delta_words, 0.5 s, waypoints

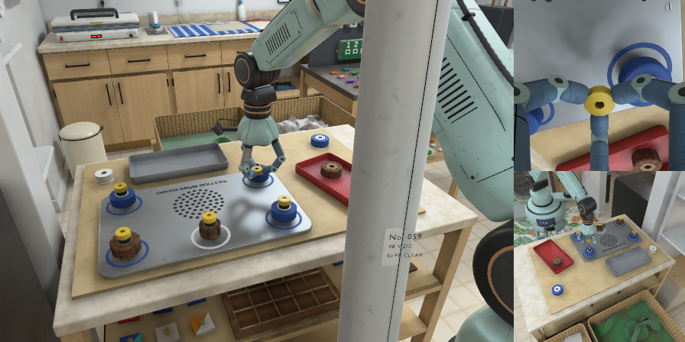R 0 453 764, 0 100 -1, 51 1 86, 22, tips 0 -19 132, 17 10 132, -15 9 132. Base. Camera 524, 0 50 86, 100 0 0

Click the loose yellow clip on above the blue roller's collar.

R right 2 up 6 away 52 tipaway 0 close 15t500523481i470482469m529484469
